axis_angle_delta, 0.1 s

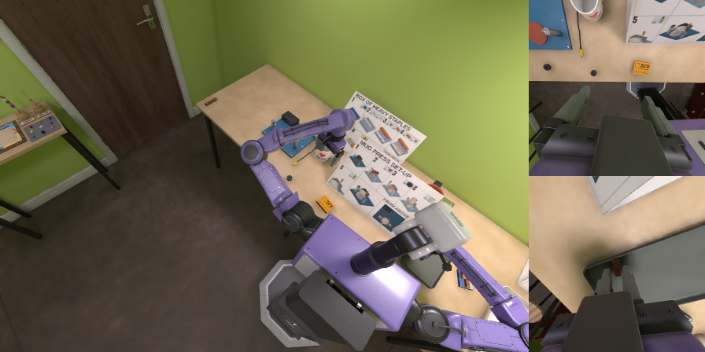R 399 -223 38, 0 0 -100, 96 -27 0, 21. L 369 330 310, 0 0 -100, -26 -97 0, 94. Base. Camera -278 152 1145, 40 31 -86, 67 -74 5

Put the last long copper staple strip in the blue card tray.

right position: 0.0 -0.1 -1.1; rotation: 0.71 0.70 0.10 0.3
left position: 0.0 0.0 0.0
base: 0.0 0.0 0.0
